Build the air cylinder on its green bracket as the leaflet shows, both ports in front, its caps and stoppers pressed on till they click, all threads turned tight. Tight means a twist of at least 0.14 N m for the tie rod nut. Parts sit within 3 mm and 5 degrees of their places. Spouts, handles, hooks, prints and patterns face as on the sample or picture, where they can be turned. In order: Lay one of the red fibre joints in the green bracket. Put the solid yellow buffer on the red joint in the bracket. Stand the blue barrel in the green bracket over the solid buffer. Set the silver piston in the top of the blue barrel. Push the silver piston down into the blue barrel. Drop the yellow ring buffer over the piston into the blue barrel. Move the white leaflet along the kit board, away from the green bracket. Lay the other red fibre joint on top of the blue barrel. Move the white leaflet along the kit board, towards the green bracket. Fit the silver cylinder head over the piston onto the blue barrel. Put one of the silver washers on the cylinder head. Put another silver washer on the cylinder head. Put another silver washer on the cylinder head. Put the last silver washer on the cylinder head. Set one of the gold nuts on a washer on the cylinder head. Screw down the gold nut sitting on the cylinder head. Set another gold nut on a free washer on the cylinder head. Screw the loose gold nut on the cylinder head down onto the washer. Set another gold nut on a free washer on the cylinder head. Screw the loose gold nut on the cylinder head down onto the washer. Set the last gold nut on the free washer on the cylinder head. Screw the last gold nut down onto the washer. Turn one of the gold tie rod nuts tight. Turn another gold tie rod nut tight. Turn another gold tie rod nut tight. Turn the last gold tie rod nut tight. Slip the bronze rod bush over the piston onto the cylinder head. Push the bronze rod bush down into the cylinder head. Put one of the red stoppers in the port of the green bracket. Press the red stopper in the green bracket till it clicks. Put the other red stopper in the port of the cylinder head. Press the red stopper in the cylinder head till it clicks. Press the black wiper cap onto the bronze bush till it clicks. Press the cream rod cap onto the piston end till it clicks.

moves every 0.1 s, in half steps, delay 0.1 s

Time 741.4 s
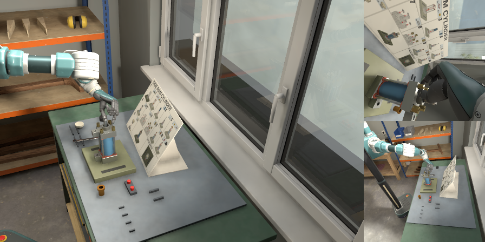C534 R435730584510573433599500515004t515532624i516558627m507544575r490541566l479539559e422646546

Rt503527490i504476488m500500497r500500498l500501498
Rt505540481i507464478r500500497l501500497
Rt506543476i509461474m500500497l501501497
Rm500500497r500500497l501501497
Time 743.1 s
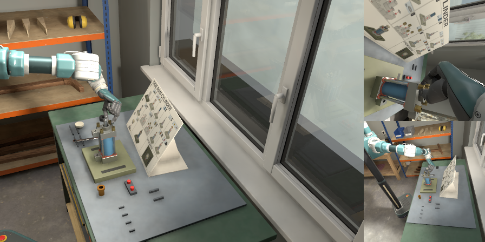C534 R435730583488573433598500482001t512534624i516555625m507545563r490542556l478542551e420649550

R497496499500516500500
Rt511543476i508463476m500500499r500501499
hold
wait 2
R498496501498512501500
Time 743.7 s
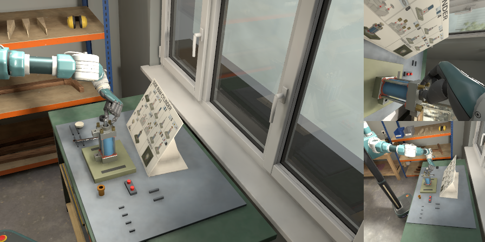C534 R435730583484574434597499476001t512534624i517555625m507545563r490543556l478542551e420650551

R500496500500520500500e496500512
R500496500501516502500t512544475i508464476
hold
hold
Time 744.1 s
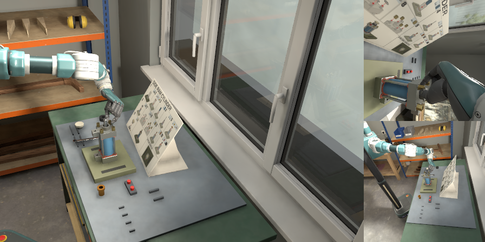C534 R436730583478573436595499468001t511533624i517554624m507545563r490543556l478542551e419650552

Rt511535484i506472485
Rt504513496i502490496
Rt500500499i500501500
Rt500499500i500502500
R496498499500502500500t500499500i499502500
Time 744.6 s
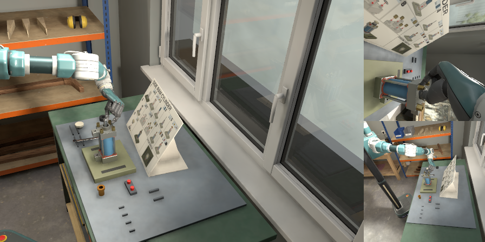C534 R436730584478573436595500468005t511531624i517556625m507545563r490543556l478542551e419650552

Rt500499500
Rt501496500i499505500m500500502r500499501l500499501
Rt503497500i499508500r500499502
Rt503499500i499508500m500499507r500498506l501498505
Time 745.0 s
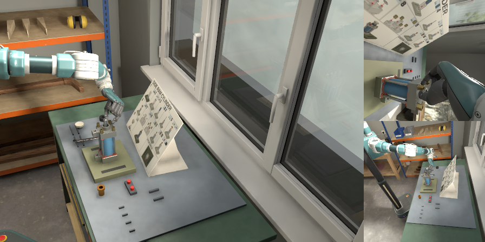C534 R435730584478573436594500467009t511528624i516560625m507545564r490542556l478541551e419650552

Ri499503500m500497506r500499504l501499503
Rt502501500m500499507l501499505
Rm500500505r500498503l500499504
Rr500498503
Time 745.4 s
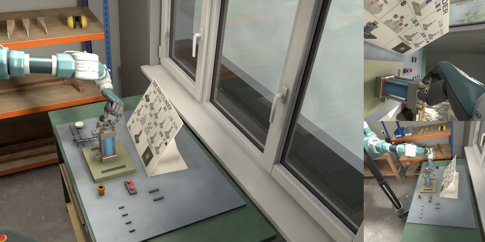C534 R435730584478573436594500467011t514528624i515565625m507543571r490541561l479539556e419650552

Rr500499503
Rm499500501l501500501
R497496499
R497486499r500501501
R497474499r500501501
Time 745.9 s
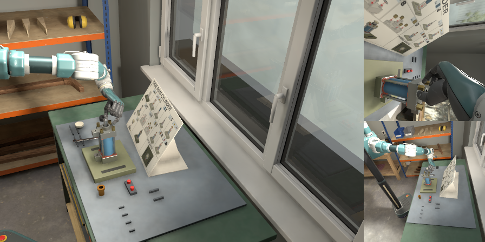C534 R435730584478573436594500467011t515528624i515565625m506543574r490539565l479539559e419650552

R497462499e504474494
R497456497r500500501e505468496
R497460499e503470497
R497472499
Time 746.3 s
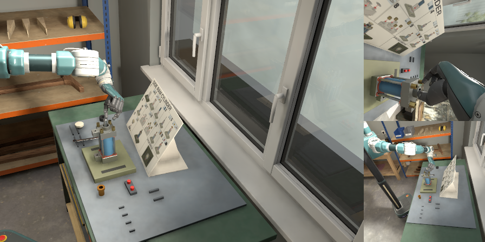C534 R435722584478574436594500467011t515528624i515565625m506543574r490540566l479539559e420644551

R497484499
hold
hold
hold
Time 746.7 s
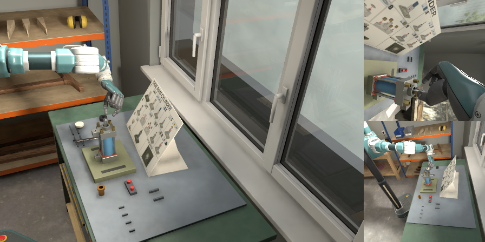C534 R435719584477573436594500467011t515528624i515565625m506543574r490540566l479539559e421643550

R496502499500494500500
R496504499500486500500
R493508498500478500500
R493512498500474500500
R491514499500470500500
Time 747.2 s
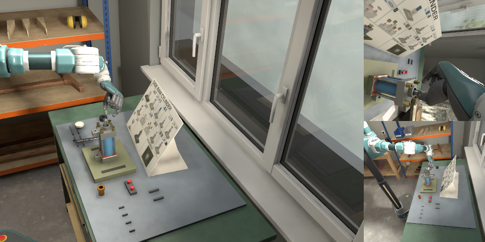C534 R435721584485573434598500478011t515528624i515565625m506543574r490540566l479539559e421643549

R491516499500466500500
R491516499500466500500
R491516499500470500500
R491516499500476500500
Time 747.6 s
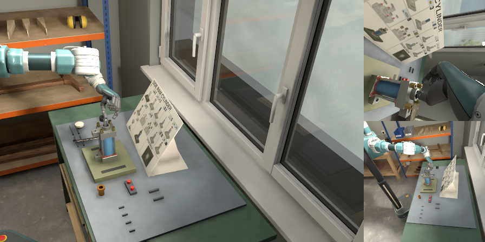C534 R435724584501573432600500501011t515528624i515565625m506543574r490540566l479539559e421643547

R494518500502484499500
R496522499502492499500e498504507
R497522499
R497514499
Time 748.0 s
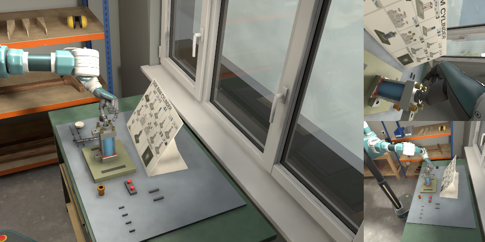C534 R435729583508573432599500511011t515528624i515565625m506543574r490540566l479539559e421644548

hold
hold
hold
Rt500505500i500497501
hold
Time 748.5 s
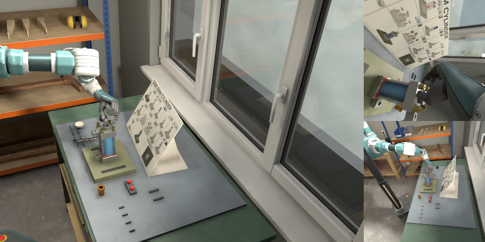C534 R435730584508573433599500511011t515528624i515565625m506543574r490540566l479539559e421645548

Rt500505500i501495500
Rt500505500i501493500
Rt500505500i501494500
Rt500500499
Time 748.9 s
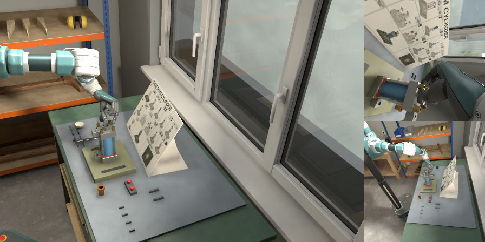C534 R435730584508573433599500511003t515534625i516559626m506543574r490540566l479539559e421645548

Rt501516494i502484493m500500499r500500499l500500499
Rt504532485i506469483m501500497r500500497l500500498
Rt506543476i509460474l501500497
Rt506542476i509462475m500500497r500500497
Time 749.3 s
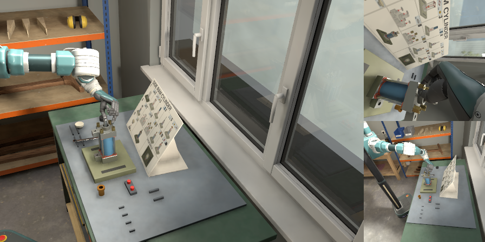C534 R435730583508573433599500511000t515535624i516556625m507543572r490540564l479539557e421645548

Rm500500497r500500497l501501497
Rm500500497r500500497
Ri509461475m500500497r500500497l500500498
Rm500500497r500500497l500500498
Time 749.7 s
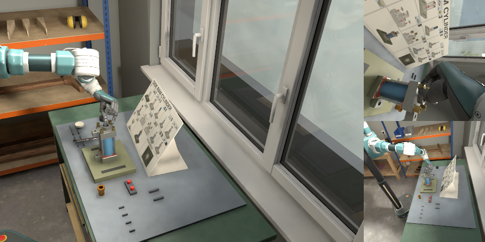C534 R435730583508573433599500511000t515536624i516557625m507544568r490540560l479540554e421645548

hold
R498498501500506500500m500500497r500501498l500501498
R500496500500516500500
R503496501500524500500
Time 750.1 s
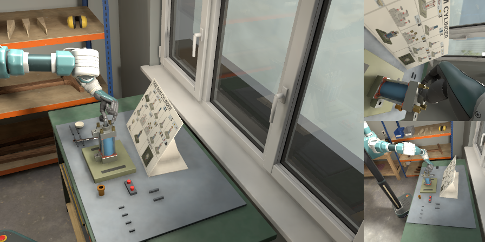C534 R435730583505573432600500506000t515536624i516557625m507544565r490540558l479540552e421645549

R503496501500526500500m500501498r499501499l500501499
R502496499500528500500
R502494499500528500500
R500494500500522500500r500502499l500501499
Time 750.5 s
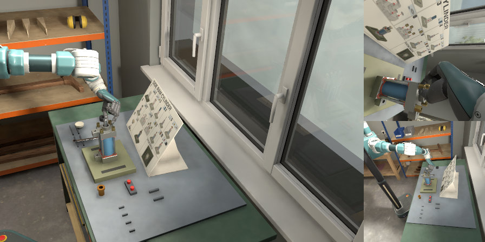C534 R435730584491573433599500487000t513535624i516556625m507545563r490541557l478541551e420647551

hold
R498494501500504500500
hold
hold
R500494500500512500500
